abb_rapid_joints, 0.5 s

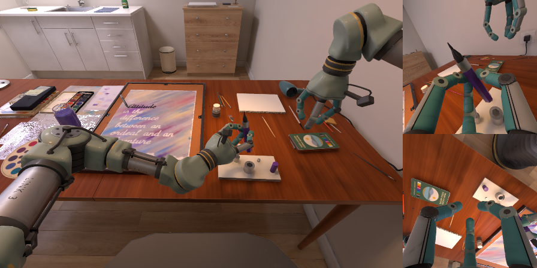R joints 103 48 -88 86 -128 128 85, 535 -325 979, 0 0 -100, 5 100 0, 34, tips 0 -25 146, 22 13 147, -22 13 147. L joints 78 18 -108 113 -17 -62 -127, 536 -138 930, 67 -74 2, -72 -64 27, 10, tips 0 20 146, 5 -8 143, -7 -8 142. Torso joints 268. Base. Head 0 42. Camera 110 -2 1310, 74 0 -67, 0 -100 0
T_ROB_R: MoveAbsJ [103.2,48.2,-87.9,85.5,-127.8,127.8,85.4], vmax, fine, tool0;
T_ROB_R: g_MoveTo 34.1;
T_ROB_R: Set_thumb [0.0,-25.0,146.4];
T_ROB_R: Set_index [21.5,12.6,146.8];
T_ROB_R: Set_middle [-21.7,12.7,146.7];
T_ROB_L: MoveAbsJ [78.3,18.5,-108.3,112.8,-16.5,-62.0,-126.9], vmax, fine, tool0;
T_ROB_L: g_MoveTo 10.3;
T_ROB_L: Set_thumb [0.0,20.0,146.3];
T_ROB_L: Set_index [4.6,-8.0,143.4];
T_ROB_L: Set_middle [-6.8,-7.7,142.3];
Set_torso [268.2];
Set_base [0.0,0.0,0.0];
Set_head [0.0,41.9];

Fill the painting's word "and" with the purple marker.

T_ROB_R: MoveAbsJ [103.3,48.2,-87.9,85.4,-127.8,127.9,85.2], vmax, fine, tool0;
T_ROB_R: Set_thumb [0.0,-24.6,146.4];
T_ROB_R: Set_index [21.4,12.6,146.9];
T_ROB_R: Set_middle [-21.4,13.3,146.6];
T_ROB_L: MoveAbsJ [62.5,22.7,-80.0,116.8,8.0,-81.4,-100.7], vmax, fine, tool0;
T_ROB_L: g_MoveTo 0.0;
T_ROB_L: Set_thumb [0.0,-2.2,134.4];
T_ROB_L: Set_index [-12.1,7.0,129.4];
T_ROB_L: Set_middle [8.3,4.9,130.3];
Set_torso [267.3];
Set_base [0.0,0.1,0.0];
